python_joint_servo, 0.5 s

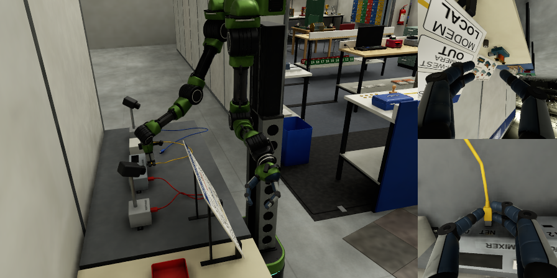R joints -32 29 45 -37 -103 -61, 516 -26 48, -10 -11 -99, -4 99 -11, 10, tips 0 -13 144, 12 13 145, -12 13 145. L joints 84 -14 116 -19 -40 -94, 169 696 229, 51 64 -58, -79 62 0, 44, tips 0 31 145, 12 -30 146, -12 -30 147. Torso joints 816. Base. Camera 505 1548 899, -18 -89 -42, -98 21 -3
right.servo_j([-0.566, 0.514, 0.788, -0.641, -1.802, -1.059])
right.gripper.move(0.010)
right.move_thumb(0.000, -0.013, 0.144)
right.move_index(0.012, 0.013, 0.145)
right.move_middle(-0.012, 0.013, 0.145)
left.servo_j([1.470, -0.246, 2.023, -0.324, -0.700, -1.639])
left.gripper.move(0.044)
left.move_thumb(0.000, 0.031, 0.145)
left.move_index(0.012, -0.030, 0.146)
left.move_middle(-0.012, -0.030, 0.147)
torso.move(0.816)
base.move(0.000, 0.000, 0.000)

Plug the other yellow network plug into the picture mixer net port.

right.servo_j([-0.557, 0.555, 0.716, -0.641, -1.772, -1.047])
right.gripper.move(0.000)
right.move_thumb(0.000, 0.000, 0.138)
right.move_index(0.012, 0.001, 0.140)
right.move_middle(-0.012, 0.001, 0.140)
left.servo_j([1.467, -0.246, 2.023, -0.328, -0.701, -1.636])
left.move_thumb(0.000, 0.032, 0.145)
left.move_middle(-0.012, -0.030, 0.146)
